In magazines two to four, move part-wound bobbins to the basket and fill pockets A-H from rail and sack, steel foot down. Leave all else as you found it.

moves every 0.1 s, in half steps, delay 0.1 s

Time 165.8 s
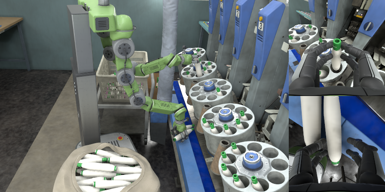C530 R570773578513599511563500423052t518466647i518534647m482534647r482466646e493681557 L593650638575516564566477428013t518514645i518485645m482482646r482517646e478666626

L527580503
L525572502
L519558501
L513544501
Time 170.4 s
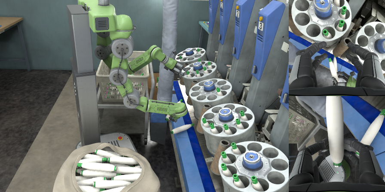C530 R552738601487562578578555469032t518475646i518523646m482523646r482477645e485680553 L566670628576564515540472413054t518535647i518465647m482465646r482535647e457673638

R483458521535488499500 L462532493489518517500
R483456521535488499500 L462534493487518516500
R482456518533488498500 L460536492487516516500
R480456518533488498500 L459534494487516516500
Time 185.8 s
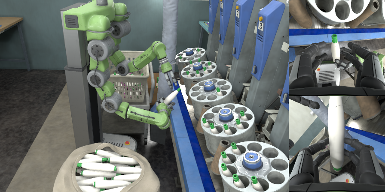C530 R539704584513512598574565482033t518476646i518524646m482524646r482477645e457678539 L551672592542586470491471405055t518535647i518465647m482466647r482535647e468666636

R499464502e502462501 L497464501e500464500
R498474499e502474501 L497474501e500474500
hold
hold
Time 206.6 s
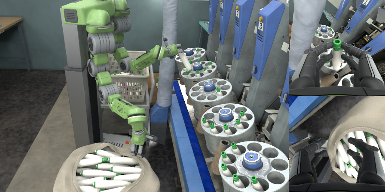C530 R498708473510597520467522408057t518464646i518537647m482537647r482463647e454659527 L560627635553523582578449464012t518514645i518486645m482482646r482519646e478654625

R436478478475484507500 L508488586495474524500
R436468493477484508500 L513506590497474523500
R441462506480484511500e479494541 L514518588500476522500
R464474509488490508500e487490527 L507514557501484513500
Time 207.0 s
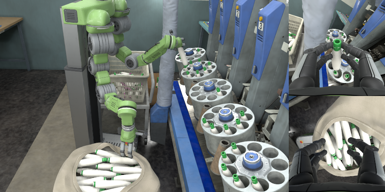C530 R484703469503600504478504402057t518464646i518537647m482537647r482463647e449660535 L562626654530534589591463483012t518514645i518486645m482482646r482519646e487649627

R487492505e496492509 L501504520e520520498
hold
hold
hold
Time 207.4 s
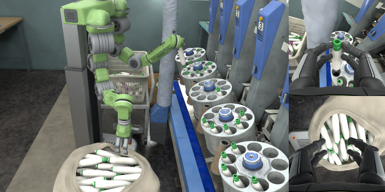C530 R481701470500600501481501402057t518464646i518537647m482537647r482463647e449659536 L562628659525534591593466487012t518514645i518486645m482482646r482519646e489651627

hold
R499498502
R486506518499496502500 L506520502
R462518551500488506500 L517554501
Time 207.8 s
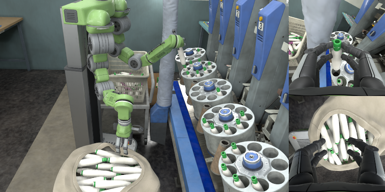C530 R481701470500600500482500402057t518464646i518537647m482537647r482463647e448659538 L562628659525534591593466487012t518514645i518486645m482482646r482519646e489652627

R449536570500482506500 L523572503
R449558566500480506500 L522574505
R458576550501480509500 L524574504
R470586531501480509500 L528576501
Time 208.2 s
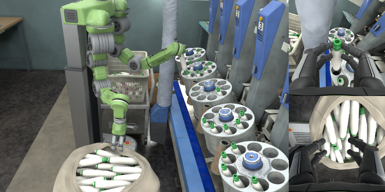C530 R471711483495600500495499400057t518464646i518537647m482537647r482463647e441664553 L568644660525534591593467487012t518514645i518486645m482482646r482519646e488657628

R479584515500484506500 L529580499
R486572507500488504500 L529584499
R492548503 L528582501
R497522503 L525576502
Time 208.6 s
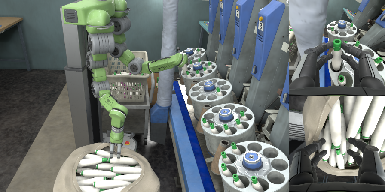C530 R467728487490600500506500400057t518464646i518537647m482537647r482463647e439668556 L575662659524534591593467488012t518514645i518486645m482482646r482519646e490661629

R497504501498500499500 L523566501
L517552501
L510534502
L504514502
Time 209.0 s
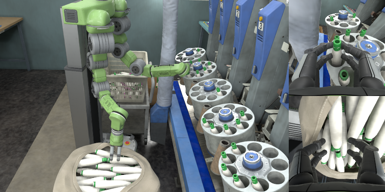C530 R466730487490600499506500400057t518464646i518537647m482537647r482463647e439668557 L579676660524534591593467487012t518514645i518486645m482482646r482519646e492662628

hold
hold
hold
hold
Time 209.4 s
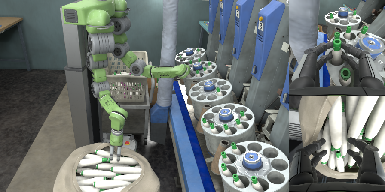C530 R466730487490600499506499400057t518464646i518537647m482537647r482463647e439668557 L580677660525534591593466487012t518514645i518486645m482482646r482519646e492663628

L498496499
hold
hold
hold
R524494473494506493500
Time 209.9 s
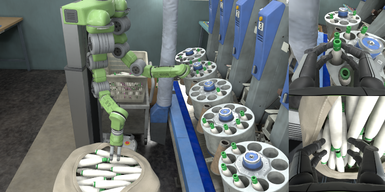C530 R466730487490600499506499400057t518464646i518537647m482537647r482463647e439668557 L580677659525534591593466487012t518514645i518486645m482482646r482519646e492662628

R547492448486514486500
R548494446483518482500
R537502457483520482500
R523510471485518483500
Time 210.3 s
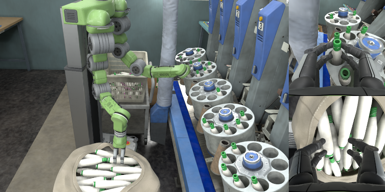C530 R475729477499600490495490401057t518464646i518537647m482537647r482463647e441669551 L580677659525534591593466487012t518514645i518486645m482482646r482519646e492662628

R511514483486516486500
R502510494490510492500
R500504500
hold
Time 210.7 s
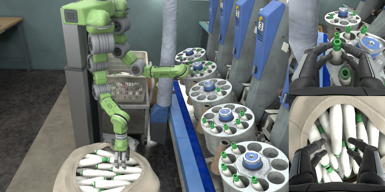C530 R478732473506598482484483403057t518464646i518537647m482537647r482463647e440670553 L580677659525534591593466487012t518514645i518486645m482482646r482519646e492662628

hold
R500532494t500503500i500497500m500497500r500503500 Lt500492497i500512496m500517494r500482493
R503564488t500505500i500495500m500495500r500505500 Lt500497499i500504499m500506498r500494498
R502560490498498499500r500505500 Lt500501500i500499500m500499500r500501500
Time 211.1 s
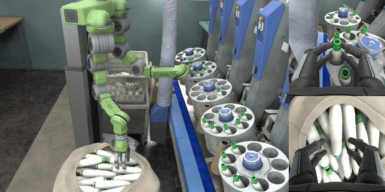C530 R478737472506598482485483403055t518465646i518536647m482536647r482465647e441671552 L580677659525534591593466487013t518515645i518486645m482482646r482519646e492662628

R500544496t500505500i500495500m500495500r500504500 Lt500501500m500499500
R498526499i500498500m500495499r500503499 Lt500502500i500499500m500499500r500502500
Rt500509498i500493498m500487497r500509498 Lt500502500i500498500m500498500r500502500
R498510504t500501500i500503501m500498500r500496501 Lt500506500i500493500m500495500r500506500
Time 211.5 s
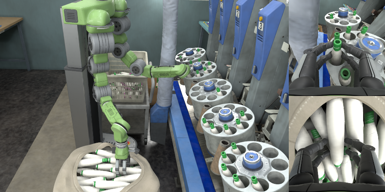C530 R479743471506598481485482403041t518470646i518527646m482531647r482474645e442672551 L580677660525534591593466487017t518517645i518484645m482479646r482521646e492662628

Ri500504501m500498500r500495502 Lt500507501i500492501m500495500r500504500
Rr500494502 Lt500506501i500492501r500503500
Rt501499501i500504501m500497500r500493502 Lt500504501r500502500
Rt501502501i500502501m500499500r500496502
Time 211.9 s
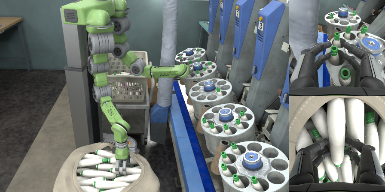C530 R479743470506598481485482403040t518472646i518528646m482531647r482475645e442672551 L580677660525534591593466487032t518524646i518476646m482475646r482525646e492662628

Rt500507501m500501500r500497502
Rt500502500i500499500m500498500r500499501
R497510503500502500500t500504499i500491498m500491498r500505499
Rt500509497i500481495m500481495r500514496
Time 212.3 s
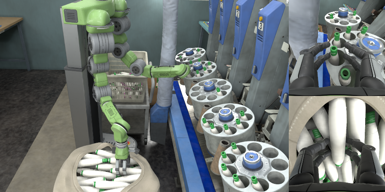C530 R479743471507598481485483403039t518475647i518529647m482530647r482477646e442672551 L580677660525534591593466487035t518525647i518475646m482474646r482526646e492662628

Rt500516495i500472491m500472491r500522492
Rt500515495i500473491r500522492
Rr500523491
Ri500475491r500522492
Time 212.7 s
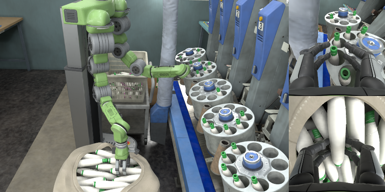C530 R479743470507598481485483403033t518477645i518526646m482527646r482477645e442672551 L580677660525534591593466487035t518525647i518475646m482474646r482526646e492662628

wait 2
R492482503502500516500 L487468499t500504500i500496500m500496500r500503500
R486456503503498529500 L476440496500502500500t500509500i500490500m500491500r500509500
R483442499501498535500r500524491 L472436489497512501500t500509500
R478440502503500536500 L473446480496522505500
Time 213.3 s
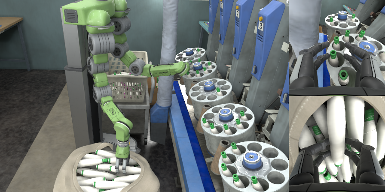C530 R477738471493598483488482402033t518476646i518526646m482526646r482477645e443671547 L577669659527535590593466485046t518531647i518469646m482469647r482531646e488662629

R475438503504500532500 L475458470496528505500
R475440503504500528500 L479472461496530505500
R466446503501502518500 L482484454495530507500
R459452505502500505500 L484490450493530506500
